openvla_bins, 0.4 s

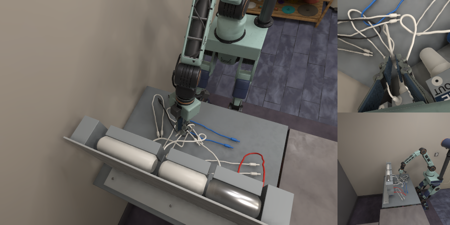R 51 64 811, -2 61 79, 66 60 -45, 13. Base. Camera 948, -14 -47 -87

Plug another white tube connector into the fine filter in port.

165 150 82 100 81 77 0 128 128 128
